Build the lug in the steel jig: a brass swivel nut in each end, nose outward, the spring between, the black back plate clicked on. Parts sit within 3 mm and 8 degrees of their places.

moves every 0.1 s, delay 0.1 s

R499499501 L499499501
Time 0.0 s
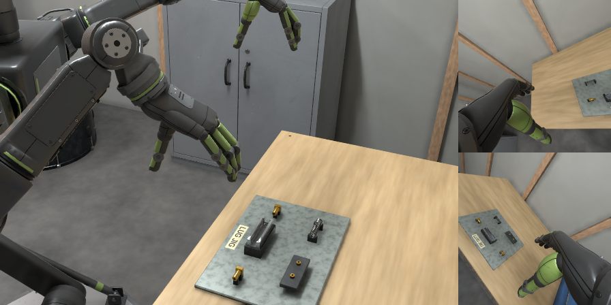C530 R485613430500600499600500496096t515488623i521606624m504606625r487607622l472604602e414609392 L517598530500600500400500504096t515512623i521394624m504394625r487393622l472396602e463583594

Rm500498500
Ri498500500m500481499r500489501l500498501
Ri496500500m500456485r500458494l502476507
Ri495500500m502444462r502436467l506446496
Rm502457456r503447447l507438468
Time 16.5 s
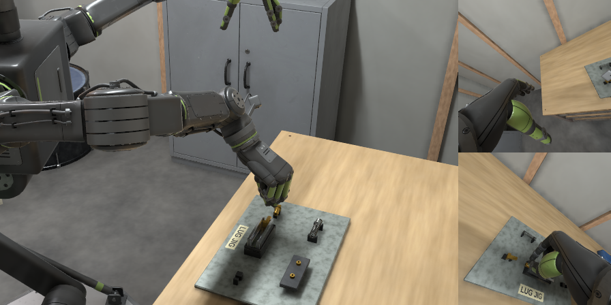C530 R521666479499600501588501453000t515541623i517552625m507544567r490540560l479539554e456594431 L510598560500600500400500504096t515512623i521394624m504394625r487393622l472396602e454588619

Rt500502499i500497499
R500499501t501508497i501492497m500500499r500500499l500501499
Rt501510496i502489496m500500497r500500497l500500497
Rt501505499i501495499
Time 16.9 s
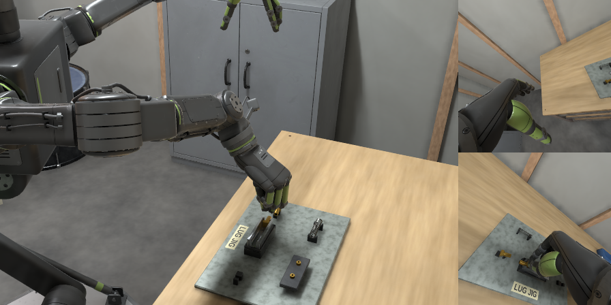C530 R520666477498600501589502454000t515540624i517552625m507544574r490540566l479539560e455594429 L510598560500600500400500504096t515512623i521394624m504394625r487393622l472396602e454588619

R499499502500499500500i501496499
R500499509500497499500t501499500i500501500l501500500
R502499516500494499500t500493500i499508500m500500502r500500502l500500502
R503501522500492499500t500490499i498515501m500500503
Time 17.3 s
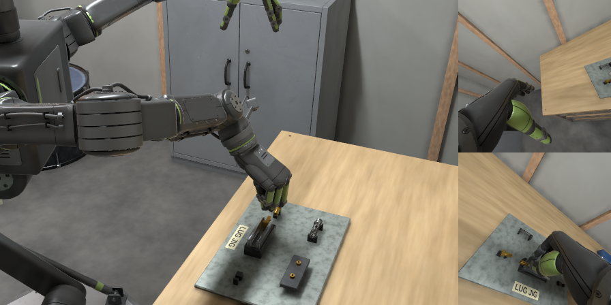C530 R520666478498600501589502455000t515540625i517551625m507544572r490540563l479539557e456594430 L510598560500600500400500504096t515512623i521394624m504394625r487393622l472396602e454588619

R503503523499491499500t500492500i498512500
R502504518499493499500i499506499l500500501
R501503512500495499500
R500502505
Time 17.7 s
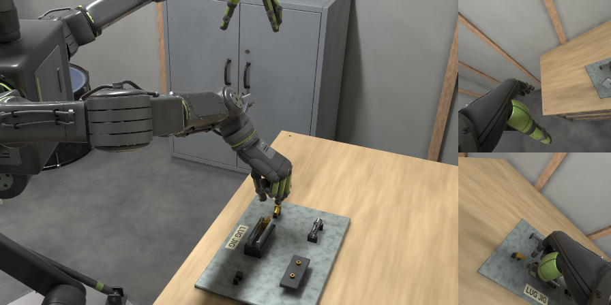C530 R522668487499600500594500466008t515531624i515563626m507544574r490540565l479539559e458595435 L510598560500600500400500504096t515512623i521394624m504394625r487393622l472396602e454588619

hold
hold
hold
R504505498
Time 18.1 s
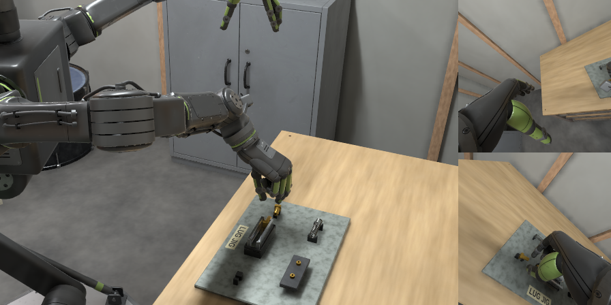C530 R522668488500600500595500468008t515530625i515562625m507544575r490540565l479539559e459596435 L510598560500600500400500504096t515512623i521394624m504394625r487393622l472396602e454588619

R508511497
R507513497
R504511498t500506500i500497501
R501510499
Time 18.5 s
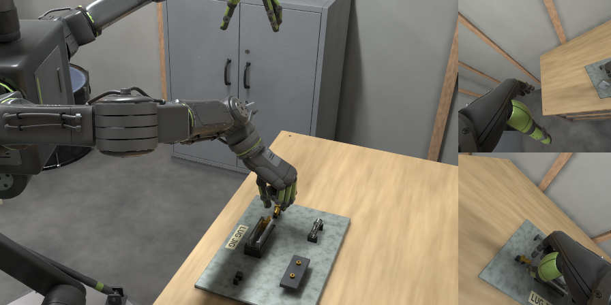C530 R525673487500600500595500468008t515530625i515562625m507544575r490540565l479539559e460598436 L510598560500600500400500504096t515512623i521394624m504394625r487393622l472396602e454588619

R500508500t500506500i500496500
R499505500t500506500i501493500
Rt500505500i501493500
Rt500502499i500497499
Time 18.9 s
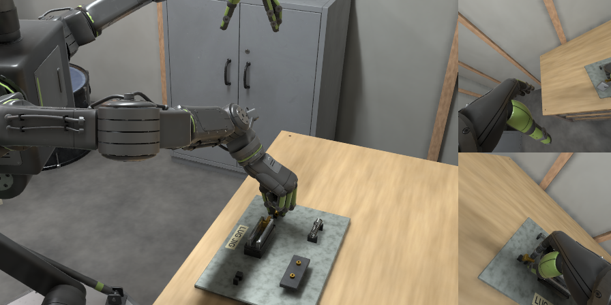C530 R525676488500600500595500468000t515537625i516558626m507544575r490540565l479539559e460600437 L510598560500600500400500504096t515512623i521394624m504394625r487393622l472396602e454588619

Rt501506498i501494497m500500498l500500499
Rt502510496i502490495m500500497r500500497l501500497
Rt501512496i502489496
R499499499501501500500t501513496i502488496m500500497
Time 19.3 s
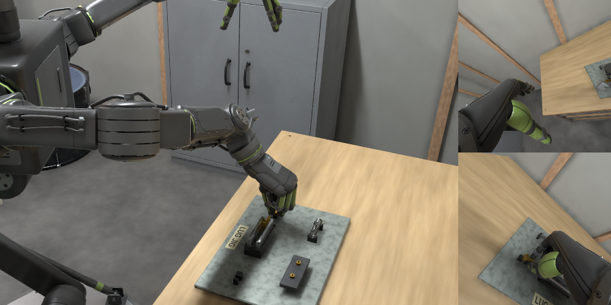C530 R525676488500600500595500468000t515537624i516557625m507544572r491540564l479539558e460600437 L510598560500600500400500504096t515512623i521394624m504394625r487393622l472396602e454588619

R499499500502505503500t501512496m500500497r500500497l501501497
R498499500503508506500t501509497i501491497m500500498l500500498
R498499501502506505500t500503499i500497499m500500501r499500500l500499500
Rt500499500i500501500r500500502l500500502
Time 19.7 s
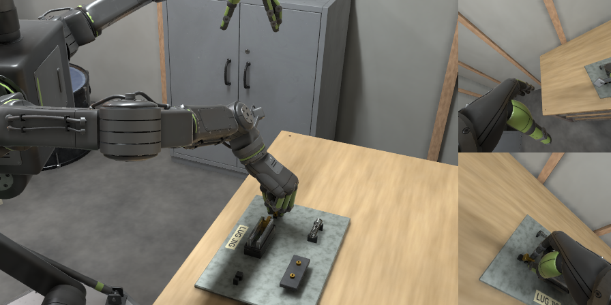C530 R525676488495600504592506461000t515538624i516557626m507544570r491540561l479539555e461601438 L510598560500600500400500504096t515512623i521394624m504394625r487393622l472396602e454588619

R499499500t500497500i500503500m500500502l500500502
Rt500495500i500504500
hold
hold
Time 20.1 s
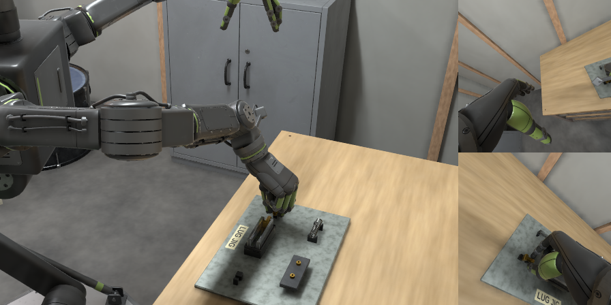C530 R524676488494600504591507460003t515534624i516561626m507544572r491540563l479539557e461601438 L510598560500600500400500504096t515512623i521394624m504394625r487393622l472396602e454588619

Rm500500501r500500502l500500502
R499499500500500499500m500500502
R499500500498500496500
R498500499497500494500t500499500r499500501l500500501
R498499500498500495500r499500501
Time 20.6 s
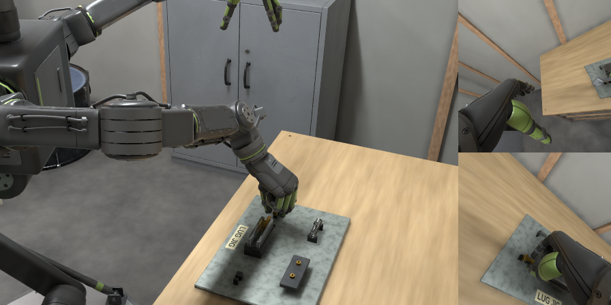C530 R525677488496600502592504460006t515532624i516562626m507544573r491540565l479539559e461601438 L510598560500600500400500504096t515512623i521394624m504394625r487393622l472396602e454588619

Rl500500501
hold
hold
R500499499500498500500t500505500i500494500
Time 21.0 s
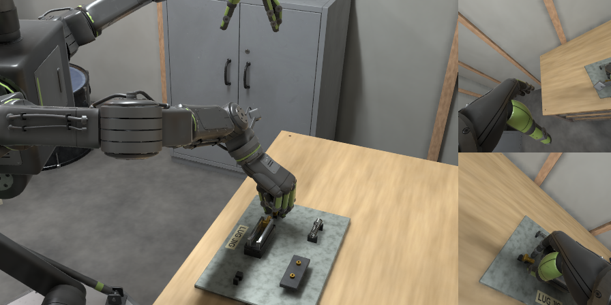C530 R524677488500600501592500460007t515531624i516562626m507544574r490540566l478539560e461601438 L510598560500600500400500504096t515512623i521394624m504394625r487393622l472396602e454588619

R500499499500497500500
Rt500505500i500493500
R499499500t500505500i501493500
Rt501504499i501495498
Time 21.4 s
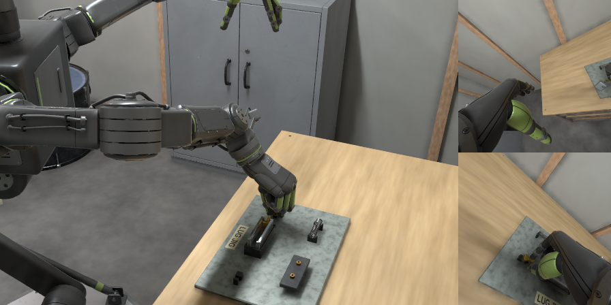C530 R525677488500600501593500462001t515535625i516557626m507544574r490540566l478539560e461601438 L510598560500600500400500504096t515512623i521394624m504394625r487393622l472396602e454588619

Rt501508497i502491496m500499498r500501498l501501498
Rt502512495i502488495m500500497r500500497
Ri502489496l501500497
R499498500t501512496m500500497r500500497l501500497
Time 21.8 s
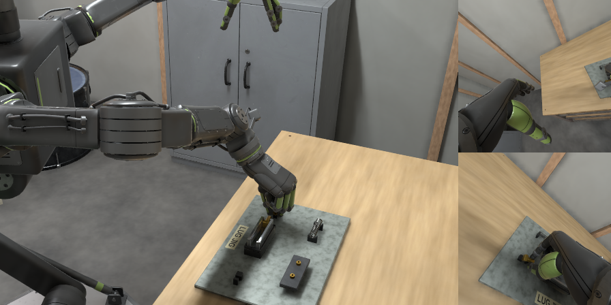C530 R525677488500600501593500462000t515536624i516556625m507544572r490540564l479540558e461601438 L510598560500600500400500504096t515512623i521394624m504394625r487393622l472396602e454588619

R499490500m500500497r500500497
R499480499i501488496m500500497l500500498
R498474495500500501500m500500497r500500497l500500498
R495475490500501502500
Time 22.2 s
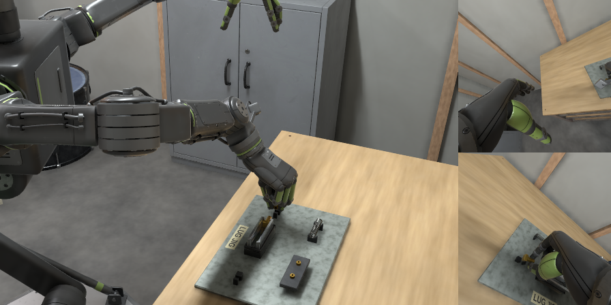C530 R525672487500600501593500462000t515536624i516556626m507544568r490540561l479539555e460599437 L510598560500600500400500504096t515512623i521394624m504394625r487393622l472396602e454588619

R490484478501502505500m500500497r500501497l500501498
R486493466503503507500
R483499458503503508500e481499468
R482502456503503509500m500501497r500501498l500501498e479498469
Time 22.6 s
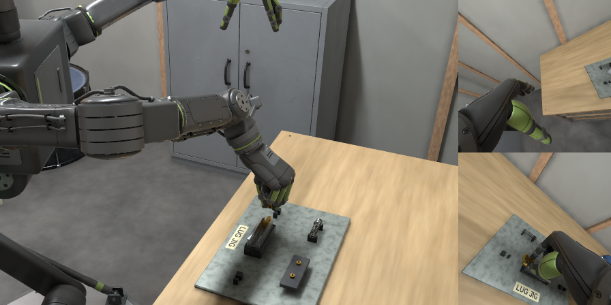C530 R520666477493600503591508459000t515536624i516556626m507544565r490541558l478540553e456595429 L510598560500600500400500504096t515512623i521394624m504394625r487393622l472396602e454588619

R483504458503504509500
R484506463503504508500
R488505471502503506500r500502499
R492503481501501504500
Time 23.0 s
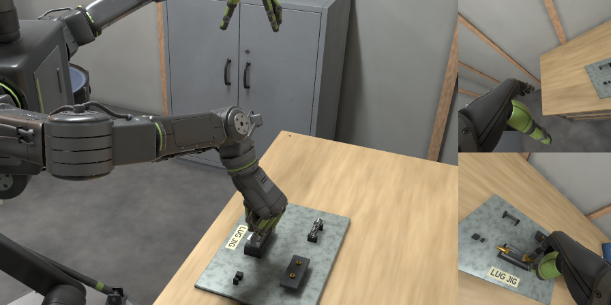C530 R513669460481598509587521455000t515536624i516556626m507545563r490542556l478541551e447596417 L510598560500600500400500504096t515512623i521394624m504394625r487393622l472396602e454588619

R496501491
hold
hold
hold
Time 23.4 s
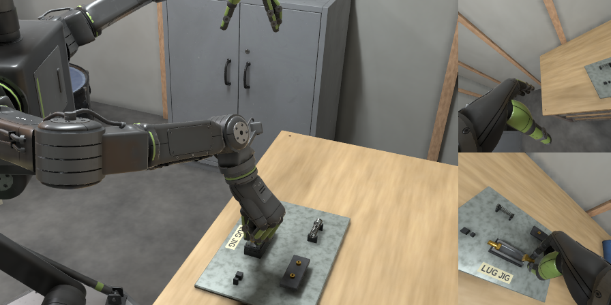C530 R511669456479597509586523455000t515536624i516556626m507545563r490543556l478541551e445597414 L510598560500600500400500504096t515512623i521394624m504394625r487393622l472396602e454588619

hold
hold
R499498501
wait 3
R499499501500500499500
R498501501500501497500
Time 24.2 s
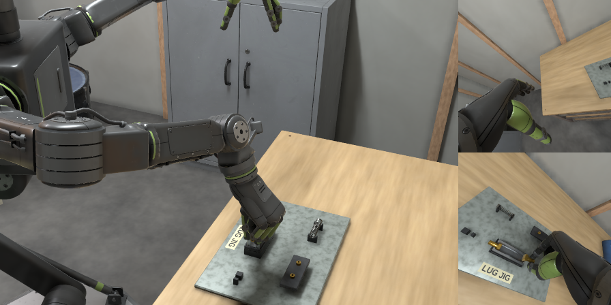C530 R511669456479597509586523455000t515536624i516556626m507545563r490543556l478541551e445597414 L510598560500600500400500504096t515512623i521394624m504394625r487393622l472396602e454588619

R498502501499501495500
R497503501498500495500
R497503500499500496500
R498504500
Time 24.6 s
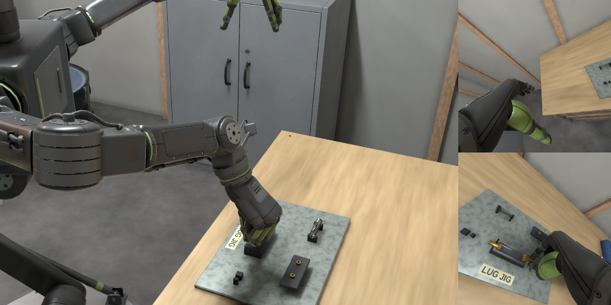C530 R511671457485599508587517454000t515536624i516556626m507545563r490543556l478541551e444597413 L510598560500600500400500504096t515512623i521394624m504394625r487393622l472396602e454588619

R499504500500500499500
R499504500
R499504500
R499504500
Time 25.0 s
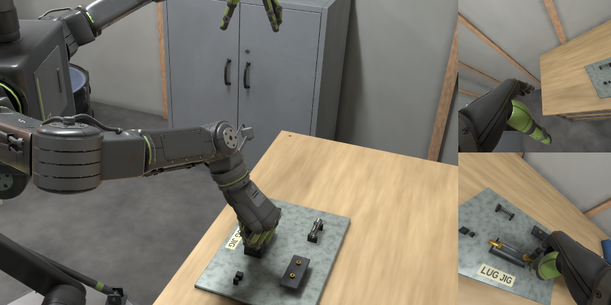C530 R511673457486599508587516454000t515536624i516555626m507545563r490543556l478541551e444598413 L510598560500600500400500504096t515512623i521394624m504394625r487393622l472396602e454588619

R499503500
R499502500
R499501500t503512497i502489496
hold
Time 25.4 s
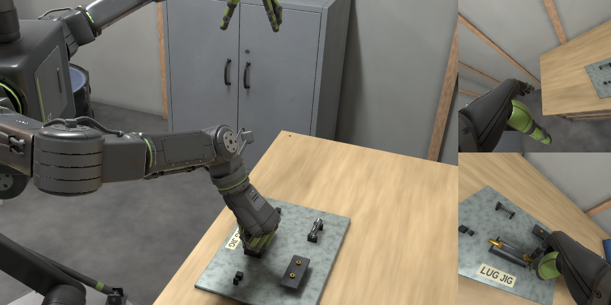C530 R511675457486599508587516454000t515536624i516555626m507545563r490543556l478541551e444599413 L510598560500600500400500504096t515512623i521394624m504394625r487393622l472396602e454588619

hold
hold
Rt501509497i501492497
R500498501t500503499i500497499
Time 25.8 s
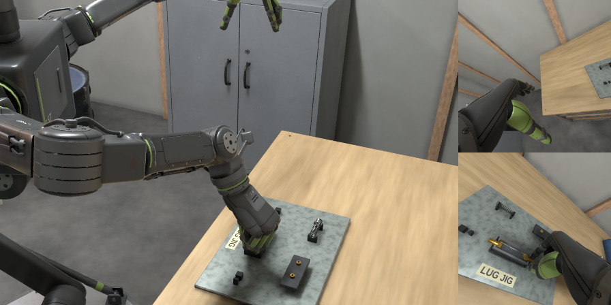C530 R511675456486599508587516454000t516536625i516555626m507545563r490543556l478541551e444599413 L510598560500600500400500504096t515512623i521394624m504394625r487393622l472396602e454588619

Rt500499500i500501500
Rt500497500i500503500
Rt500495500i499505500
R499497500t500484499i499518499m500499505r500498504l500500503
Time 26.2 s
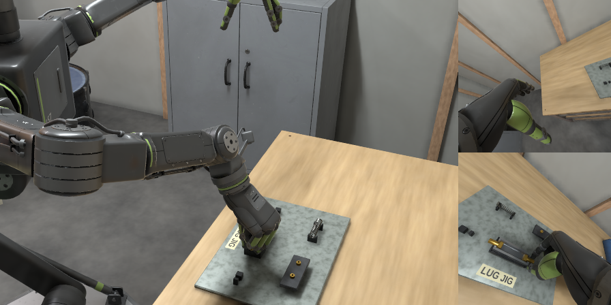C530 R511675457486599508587516454003t515533625i516557626m507545563r490543556l478541551e444599413 L510598560500600500400500504096t515512623i521394624m504394625r487393622l472396602e454588619

R499488500t500474499i499529499m500499504l500499503
R500479501500502499500t500476500i500526500m499499508r500498507l501498506
R505478505501511497500t500485500m499500506r500500504l500499504
R511483509503520494500i500505500m500500506r500500503l500500503
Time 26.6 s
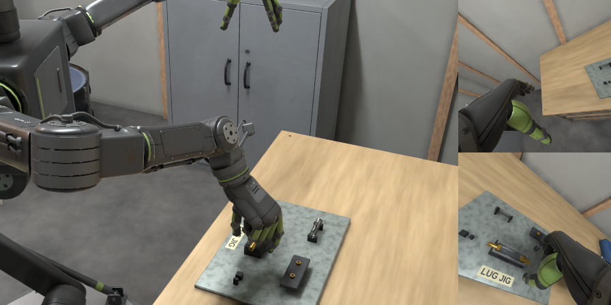C530 R511669457488599508586515451041t515509624i515585625m506544569r490541561l478540555e444597413 L510598560500600500400500504096t515512623i521394624m504394625r487393622l472396602e454588619

R516491512505527492500m500500504r500500502l500500502
R518497514505532490500e520499524
R518500516504534489500r500500502e523500530
R518500516503534489500r500500502l501500501
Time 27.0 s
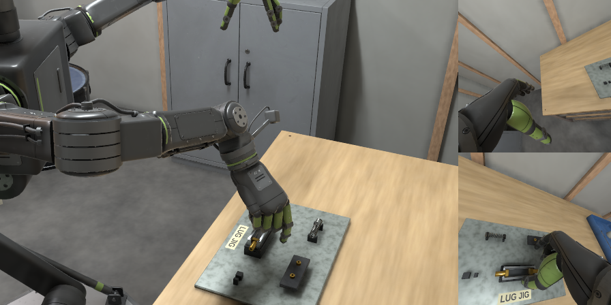C530 R519666462506598517560510421045t515506624i515588625m506544574r490541564l478540558e449596420 L510598560500600500400500504096t515512623i521394624m504394625r487393622l472396602e454588619

R519500517501534488500
R519501517500534488500r500499501
R519502518499534488500l500500501
R519502518497534489500
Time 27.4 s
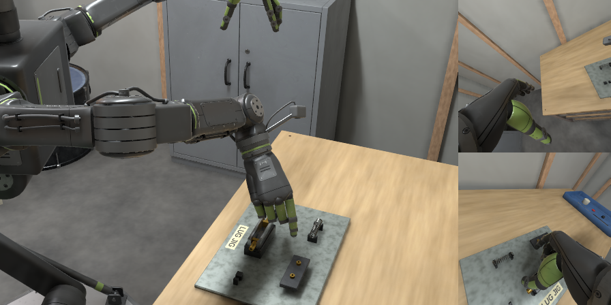C530 R529667469529595509515505401045t515506624i515588625m506544574r490540566l479540559e460598436 L510598560500600500400500504096t515512623i521394624m504394625r487393622l472396602e454588619

R518502518496533490500
R517502517496530490500
R513502513497523492500
R508501508498515495500
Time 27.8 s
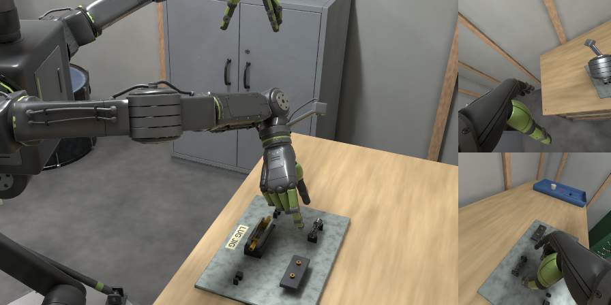C530 R538668476542590487470500405045t515506624i515588625m506544574r490540566l479539560e467606460 L510598560500600500400500504096t515512623i521394624m504394625r487393622l472396602e454588619

R503499502499508497500
R500499499
hold
hold
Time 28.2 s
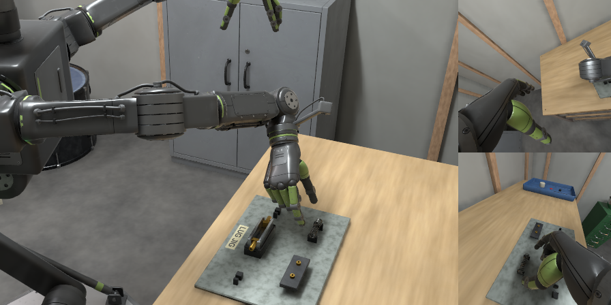C530 R539668477543588481460500408045t515506624i515588625m506544574r490540566l479539560e468610470 L510598560500600500400500504096t515512623i521394624m504394625r487393622l472396602e454588619

hold
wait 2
R499498498
hold
hold
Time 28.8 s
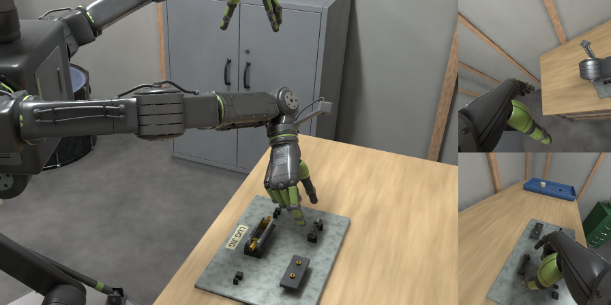C530 R540668477543588481460500408045t515506624i515588625m506544574r490540566l479539560e468610470 L510598560500600500400500504096t515512623i521394624m504394625r487393622l472396602e454588619

hold
R504505497
R509511494
R509513494
R506511496t500505500i500495500e499516509
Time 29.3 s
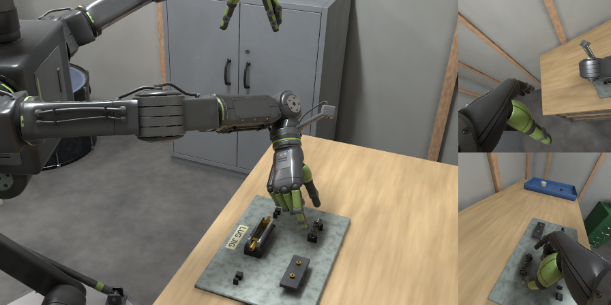C530 R542670476543588481460500408045t515506624i515588625m506544574r490540566l479539560e468613472 L510598560500600500400500504096t515512623i521394624m504394625r487393622l472396602e454588619

R502511498e499516506
R500509499i500495500e499512505
R499505499t500504500i500495500
Rt500504500i500495500
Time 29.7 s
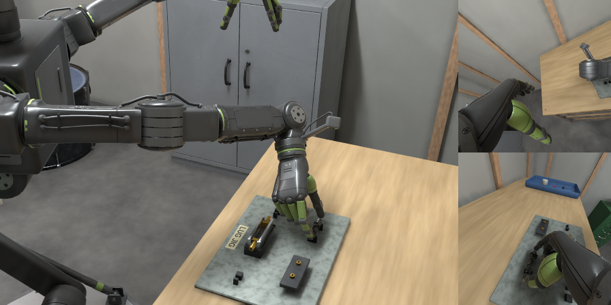C530 R544675475543588481460500408039t515510624i515583625m506544574r490540566l479539560e467618474 L510598560500600500400500504096t515512623i521394624m504394625r487393622l472396602e454588619

Ri500495500
Rt500503500i500495500
Rt500502500i500497500
Rt501507499i501493499m500500498r500501498l500500498
R498497499t501512499i501488499m500500497r500500497
